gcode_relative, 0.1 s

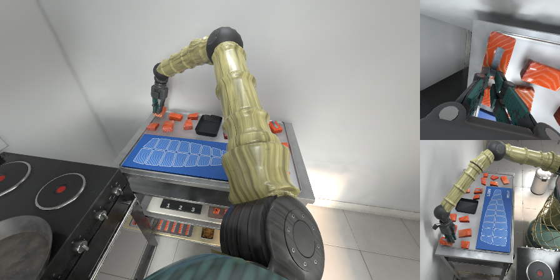R 835 -707 76, 20 20 -96, -93 -27 -25, 13. Base. Head -59 40. Camera 94 -83 625, 39 -65 -65, -86 -51 0

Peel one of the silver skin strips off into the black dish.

G91 G1 X0.0 Y0.7 Z0.3 A0.0 B0.0 C0.0 S9.5
